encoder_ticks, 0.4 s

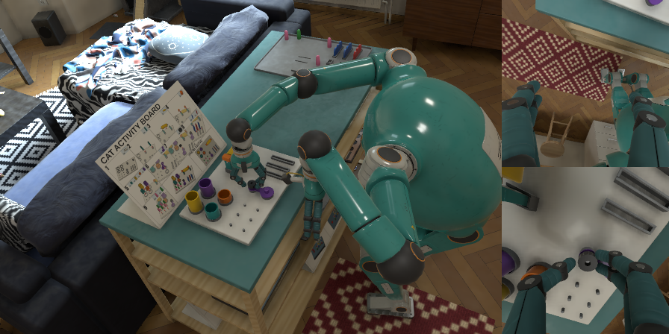R joints 132 3 -72 45 93 -95 -125, 505 196 855, 0 -1 -100, -97 -25 0, 28, tips 0 -23 145, 12 22 146, -12 22 147. L joints 135 132 -60 135 -47 114 -47, 241 378 1007, 0 0 -100, 0 -100 0, 126, tips 0 75 145, 12 -74 147, -12 -74 147. Torso joints 328. Base. Camera 75 1052 1923, 30 -62 -72, -94 -29 -14
3544,2087,1228,2563,3102,966,630,28,0,-23,145,12,22,146,-12,22,147,3585,3548,1362,3588,1508,3347,1518,126,0,75,145,12,-74,147,-12,-74,147,328,0,0,2048

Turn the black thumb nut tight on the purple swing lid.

3538,2080,1246,2556,3083,956,149,28,0,-22,145,12,22,146,-12,22,147,3584,3548,1361,3589,1508,3346,1517,126,0,75,145,12,-74,147,-12,-74,147,329,0,0,2048
